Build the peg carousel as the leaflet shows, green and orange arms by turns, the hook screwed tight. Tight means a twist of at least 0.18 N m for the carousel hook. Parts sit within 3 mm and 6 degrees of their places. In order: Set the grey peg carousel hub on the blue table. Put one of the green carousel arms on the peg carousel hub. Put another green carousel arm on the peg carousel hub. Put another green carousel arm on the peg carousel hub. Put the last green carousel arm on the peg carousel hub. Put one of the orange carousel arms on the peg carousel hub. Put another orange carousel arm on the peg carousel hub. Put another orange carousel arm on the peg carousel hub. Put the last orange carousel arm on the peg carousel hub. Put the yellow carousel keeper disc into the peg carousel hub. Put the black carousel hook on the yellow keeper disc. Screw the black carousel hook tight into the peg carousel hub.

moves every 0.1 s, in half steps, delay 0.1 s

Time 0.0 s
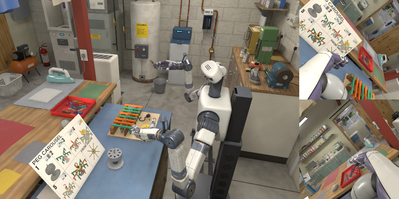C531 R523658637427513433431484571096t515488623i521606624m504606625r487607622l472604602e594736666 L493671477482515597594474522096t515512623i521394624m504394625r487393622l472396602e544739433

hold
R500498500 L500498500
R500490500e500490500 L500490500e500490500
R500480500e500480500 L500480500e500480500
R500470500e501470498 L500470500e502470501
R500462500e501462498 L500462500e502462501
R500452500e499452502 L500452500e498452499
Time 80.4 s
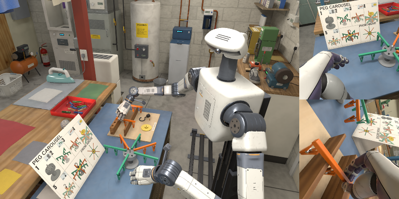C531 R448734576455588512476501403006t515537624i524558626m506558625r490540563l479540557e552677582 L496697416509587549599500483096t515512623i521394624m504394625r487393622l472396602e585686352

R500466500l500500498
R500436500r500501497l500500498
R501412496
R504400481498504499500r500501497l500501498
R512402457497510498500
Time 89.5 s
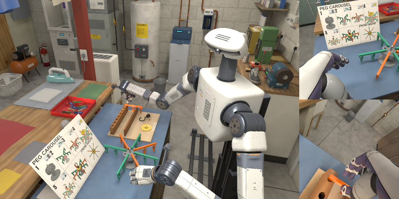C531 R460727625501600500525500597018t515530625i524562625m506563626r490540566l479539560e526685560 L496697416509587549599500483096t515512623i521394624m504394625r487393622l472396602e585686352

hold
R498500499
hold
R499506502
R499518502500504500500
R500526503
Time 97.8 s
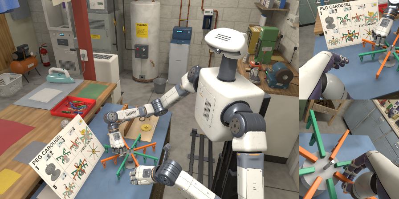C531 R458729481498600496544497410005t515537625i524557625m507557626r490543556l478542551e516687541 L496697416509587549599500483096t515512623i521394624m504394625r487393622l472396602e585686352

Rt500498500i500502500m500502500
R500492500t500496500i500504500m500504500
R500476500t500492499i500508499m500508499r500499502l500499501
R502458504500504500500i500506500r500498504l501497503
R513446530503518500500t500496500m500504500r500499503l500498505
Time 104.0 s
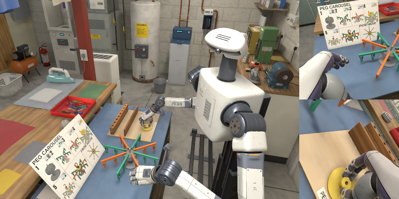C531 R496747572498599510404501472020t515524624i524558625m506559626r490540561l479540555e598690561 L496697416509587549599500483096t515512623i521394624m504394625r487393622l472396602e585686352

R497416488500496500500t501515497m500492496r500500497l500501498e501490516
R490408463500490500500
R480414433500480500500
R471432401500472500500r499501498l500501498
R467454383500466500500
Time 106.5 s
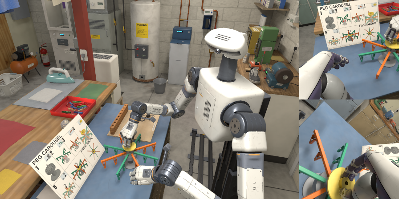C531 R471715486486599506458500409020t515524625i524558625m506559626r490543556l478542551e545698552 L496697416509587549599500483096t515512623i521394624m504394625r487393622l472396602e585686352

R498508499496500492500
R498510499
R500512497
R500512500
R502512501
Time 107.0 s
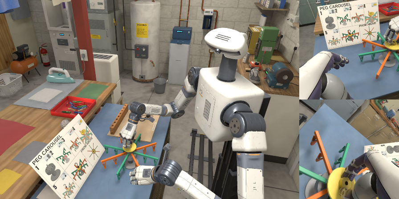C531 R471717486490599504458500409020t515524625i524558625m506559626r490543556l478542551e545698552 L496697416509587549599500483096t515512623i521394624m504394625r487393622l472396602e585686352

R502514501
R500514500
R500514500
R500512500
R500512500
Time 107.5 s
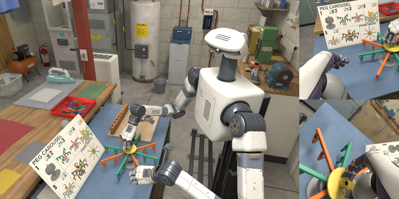C531 R471720486490599504458499409020t515524625i524558625m506559625r490543556l478542551e546698552 L496697416509587549599500483096t515512623i521394624m504394625r487393622l472396602e585686352

R500512500
R500512500
R500512500i499494498m499491496
R500512500
hold
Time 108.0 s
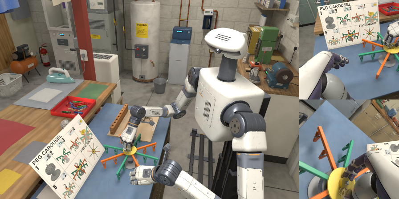C531 R471723486490599504458500409020t515524625i524558625m506559625r490543556l478542551e547699552 L496697416509587549599500483096t515512623i521394624m504394625r487393622l472396602e585686352

hold
R500500500
hold
hold
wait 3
Rt501508498i499497499m500495498
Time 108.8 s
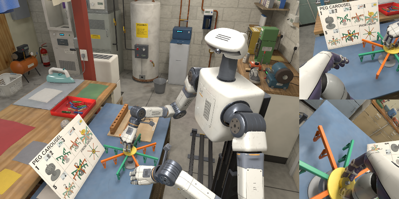C531 R471724486490599504458500409019t515524625i524558625m506559625r490543556l478542551e547699552 L496697416509587549599500483096t515512623i521394624m504394625r487393622l472396602e585686352

R500498500t500501500i500499500m500499500
R500496500t500498500i500502500m500502500
R500492500t500497500i500504500m500504500
R500474503500502500500t500493499i500514499m500513499r500499502l500499501
R501458508500508497500t500490500i500517500m500517500r500499504l500499504
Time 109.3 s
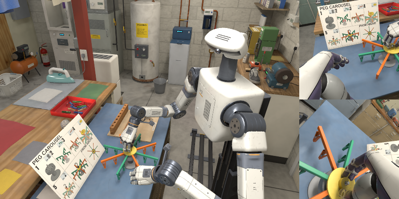C531 R471723486490599504458500409026t515521625i524561625m506562626r490543556l478542551e547699552 L496697416509587549599500483096t515512623i521394624m504394625r487393622l472396602e585686352

R503456532503534490500t500496500m500512500l500499503
R510470560505562484500t500501500r500499506l501499505
R515490581508582479500i499501500r500500504l500500503e538512493
R516506592513588480500r500500503l500500503e541514488
R519514599517588480500t500501500r500500502
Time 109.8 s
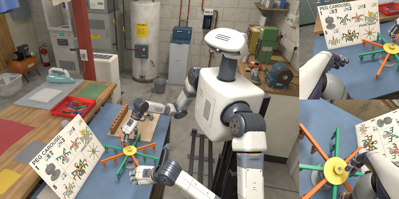C531 R474716498504600509425508434045t515516624i524576625m506576625r490541563l478540557e550699552 L496697416509587549599500483096t515512623i521394624m504394625r487393622l472396602e585686352

R520520607522588481500r500500502
R522522618526588482500l501500501
R523524627530586483500r500499501
R526526636534582485500r500499501
R529526639534574488500l500499501
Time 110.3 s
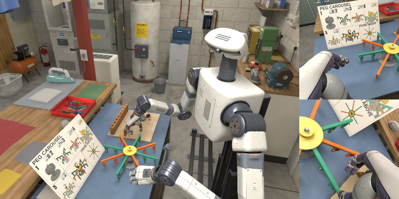C531 R480720526527595516404527503044t515517624i523576625m506576625r490541565l479540559e557701551 L496697416509587549599500483096t515512623i521394624m504394625r487393622l472396602e585686352

R529526642536566489500
R529526642533556490500
R528526643530548493500
R528526643529544494500
R530526644526538495500
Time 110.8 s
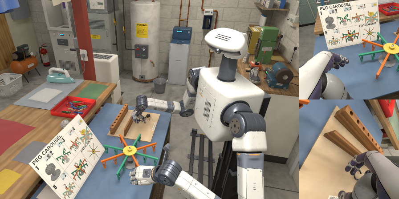C531 R488726559544588521421526555044t515517624i523576625m506576625r490540566l478539559e562699557 L496697416509587549599500483096t515512623i521394624m504394625r487393622l472396602e585686352

R531526643524532495500
R531524643521526496500
R530524640520522497500
R528526630516518499500e518476536
R526530616513514500500
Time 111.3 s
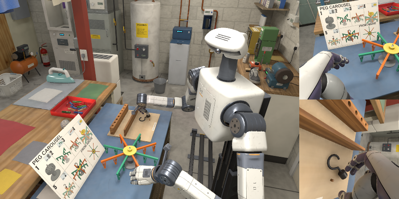C531 R494731590552582524436518575044t515517624i523576625m506576625r490540566l478539559e567694565 L496697416508587549599500483096t515512623i521394624m504394625r487393622l472396602e585686352

R517536578508508499500
R509538539
R503528510
R500512500502500501500
hold
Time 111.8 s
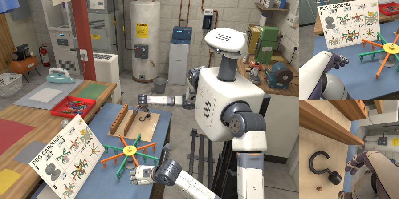C531 R498739606554580525442514580044t515517624i523576625m506576625r490540566l478539559e569692568 L496697416509587549599500483096t515512623i521394624m504394625r487393622l472396602e585686352

hold
hold
R500512500
R500524500
R500532500
R500530500497500500500
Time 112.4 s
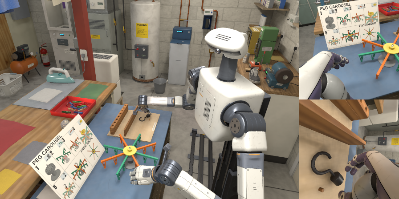C531 R498740606554580525442514580044t515517624i523576625m506576625r490540566l478539559e569692568 L496697416509587549599500483096t515512623i521394624m504394625r487393622l472396602e585686352

R500530500
R501526498
hold
R500506500
hold
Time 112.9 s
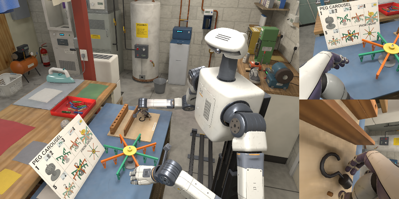C531 R498746606554581524442514580044t515517624i523576625m506576625r490540566l478539559e569693566 L496697416509587549599500483096t515512623i521394624m504394625r487393622l472396602e585686352

Ri501501500
hold
Rt500505500i501496500m501495500
hold
Rt500505500m500495500
Rt500504500i501496500m500495500
Rt500504500i501496500m500495500
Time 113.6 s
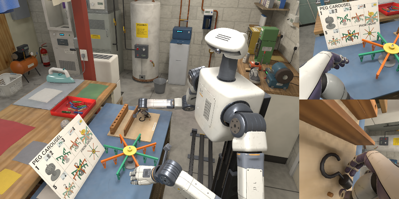C531 R498747606553581525442514580036t515522624i523573625m507571625r490540566l478539559e569694566 L496697416509587549599500483096t515512623i521394624m504394625r487393622l472396602e585686352

Rt500504500i501496500m500495500
Rt500504500i500496500m500494500
Rt500505500i500496500m500494500
Rt499500500i500496501m500499500
Ri500496500
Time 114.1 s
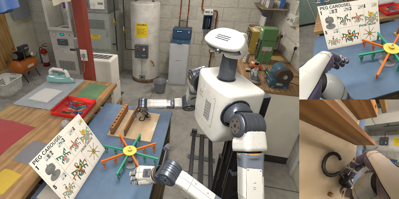C531 R498747606553581524442514580025t515526625i523568625m506565626r490540566l478539559e569694566 L496697416509587549599500483096t515512623i521394624m504394625r487393622l472396602e585686352

Rt500502499i501500500m500498499
Rt501509498i500499499m500495498
Rt502514497i500497499m500493498r500500497l501500497
Rt502517496i499494498m499492497
Ri499493498m499492497r500500497
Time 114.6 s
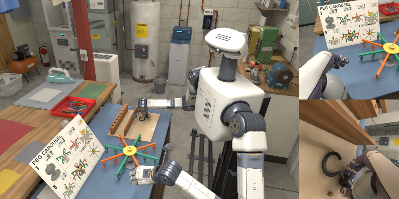C531 R498747606553581524442514580023t515527624i524566625m507563625r490540566l478539559e569694566 L496697416509587549599500483096t515512623i521394624m504394625r487393622l472396602e585686352

Rt501514496r500500497l501500498
R500488500l501500498
R500464500r500500497l500500498
R495440486490494497500t501512497i499494499m500493498r500500497l500500498
R488428459470482493500t501510498i500495499m500494498l500500498
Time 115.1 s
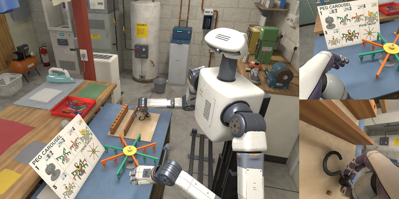C531 R498744606554581524442515580021t515528624i523565625m506563625r490540561l479539555e569693567 L496697416509587549599500483096t515512623i521394624m504394625r487393622l472396602e585686352

R483436432451472489500r500501498l500501498
R479452414439466485500t501512497
R476470405434464485500t501513496i499494498m500493497r499501498l500501499
R473478400430462490500t501515496i499493498m500492497r499501499l500501499e462502494
R472480394429462495500e462504491
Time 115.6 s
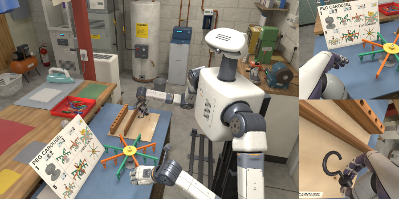C531 R495732593557582508431542559021t515528624i524565625m506563626r491541558l479540552e565692569 L497697416509587549599500483096t515512623i521394624m504394625r487393622l472396602e585686352

R471478388430464497500t501514496r500502499l500501499e463496503
R471478381430464500500e468484519
R469476377428466503500e472472531
R468478372428468506500e473470532
R468476369430470507500e468488506
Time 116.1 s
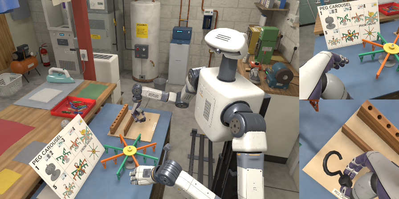C531 R488726562561576479422563499021t516528624i524565625m507563626r490543556l478542551e557689571 L496697416509587549599500483096t515512623i521394624m504394625r487393622l472396602e585686352

R467476363432472511500e465504486
R467476363436476512500e464518465
R467478360438478513500e464530448
R468478362442482514500
R467478360445484514500
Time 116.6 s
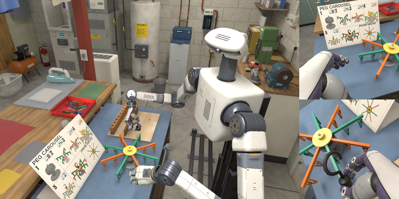C531 R480720530563564456423542451021t515528624i524565625m507563626r490543556l478542551e549690567 L496697416509587549599500483096t515512623i521394624m504394625r487393622l472396602e585686352

R468476362449486515500
R468478366454486515500t501513497i499494498m499493497
R472480374459490515500t501511497
R477492400470492510500i499495499
R487512440482496507500m500494498
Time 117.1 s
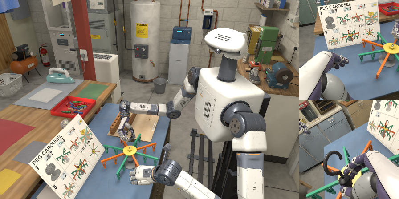C531 R472714497563550440428508431021t515528624i524565625m506563626r490543556l478542551e539698548 L496697416509587549599500483096t515512623i521394624m504394625r487393622l472396602e585686352

R495520474
R499514494t500510498
hold
hold
hold
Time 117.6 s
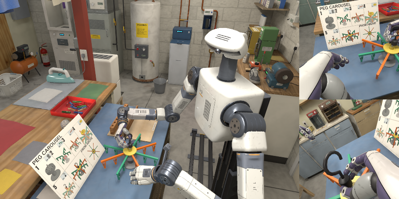C531 R471716489563547438429500429021t516528624i524565625m506563626r490543556l478542551e537699542 L496697416509587549599500483096t515512623i521394624m504394625r487393622l472396602e585686352

R500500500499500502500
R499502502495500506500
R497502500493500512500
R497502500492500514500
R497502500493500512500
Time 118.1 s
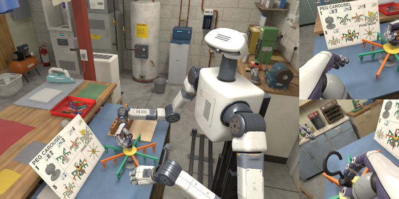C531 R471717489561547437429497429021t515528625i524565625m506563626r490543556l478542551e538699542 L496697416509587549599500483096t515512623i521394624m504394625r487393622l472396602e585686352

R499504502
R500508500
R502510501
R502512501
R500510500
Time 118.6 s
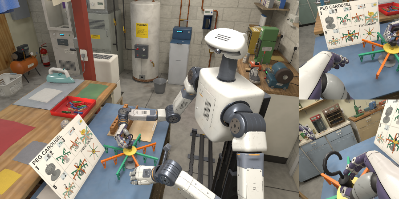C531 R470718489558549435430490430021t515528625i524565625m506563626r490543556l478542551e539700541 L496697416509587549599500483096t515512623i521394624m504394625r487393622l472396602e585686352

R500510500
hold
R500504500
R500500500t500513497i499494498
hold
hold
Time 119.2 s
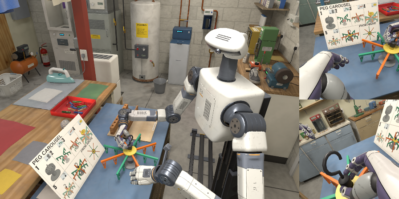C531 R470720489558549435430490430021t516528625i524565625m506563626r490543556l478542551e539700541 L497697416508587549599500483096t515512623i521394624m504394625r487393622l472396602e585686352

Rm500493497
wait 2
R502502501499516502500t500510498i499495499m499495498
R505502504499532502500
R509502504499542502500t500510497
R509502504500542500500t499512497m500494498
R508502503500542500500t499512496i499493498m500493497
